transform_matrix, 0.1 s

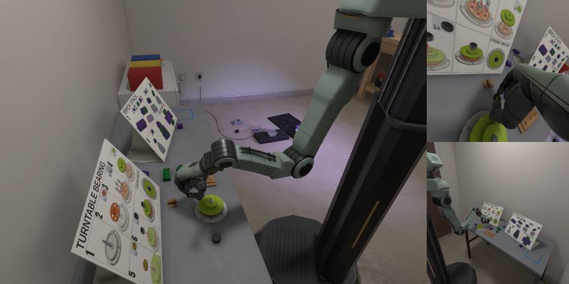R 523 274 60, 0 0 -100, 96 -29 0, 8, tips 22 36 128, 24 73 131, 8 53 82, -13 49 73. Base. Camera 268 847 716, 23 -79 -56, -96 -28 0
matrix: 0.295 0.956 0.005 0.523 0.956 -0.295 0.004 0.274 0.005 0.003 -1.000 0.060; gripper: 0.008; thumb: 0.022 0.036 0.128; index: 0.024 0.073 0.131; middle: 0.008 0.053 0.082; ring: -0.013 0.049 0.073
base: 0.000 0.000 0.000

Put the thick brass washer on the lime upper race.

matrix: 0.142 0.990 0.004 0.490 0.990 -0.142 0.005 0.271 0.005 0.003 -1.000 0.061; gripper: 0.000; thumb: 0.022 0.039 0.127; index: 0.025 0.069 0.129; middle: 0.008 0.053 0.080; ring: -0.013 0.050 0.071
